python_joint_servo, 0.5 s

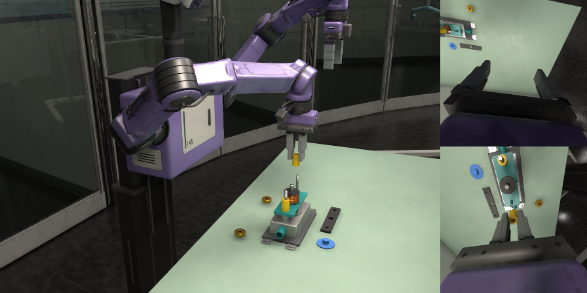R joints 130 24 66 97 -24 -98 0, 465 -55 190, 0 0 -100, -100 -4 0, 19. L joints 153 35 54 76 9 -139 86, 475 242 393, 0 0 -100, 0 100 0, 94. Torso joints 684. Base. Camera 793 -1079 609, -45 82 -35, 88 47 -3
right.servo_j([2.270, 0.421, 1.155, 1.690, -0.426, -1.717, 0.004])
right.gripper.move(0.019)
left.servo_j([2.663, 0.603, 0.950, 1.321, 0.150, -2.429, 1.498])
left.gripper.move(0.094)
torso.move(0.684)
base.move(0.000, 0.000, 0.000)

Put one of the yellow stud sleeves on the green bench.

right.servo_j([2.322, 0.522, 1.149, 2.041, -0.524, -1.560, 0.149])
right.gripper.move(0.014)
left.servo_j([2.659, 0.602, 0.950, 1.317, 0.149, -2.429, 1.496])
